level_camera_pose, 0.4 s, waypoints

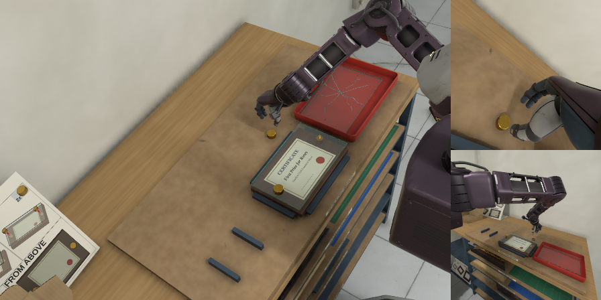R -22 996 909, 0 100 0, -68 0 73, 36, tips 13 15 104, 20 64 105, 5 63 105, -8 34 56, -18 33 50. Base. Camera 1089, -12 77 63, 99 15 0
R494749477500600500432500573036t500500500i500500500m500500500r500500500l500500500 B500500500

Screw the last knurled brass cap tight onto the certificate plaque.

R494765477500600500431500573036r500501499l500500499
